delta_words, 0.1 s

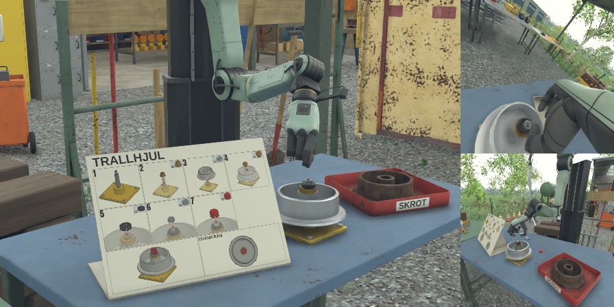R 196 440 1558, -1 100 -3, -22 -4 -98, 18, tips 23 30 129, 23 82 130, 8 52 89, -13 49 80. Base. Camera 614, 0 25 97, 100 0 0

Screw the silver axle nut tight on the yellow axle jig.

R left 1 up 5 tipaway 0 close 1t500500500i500500500m500500500r500500500 B500500500
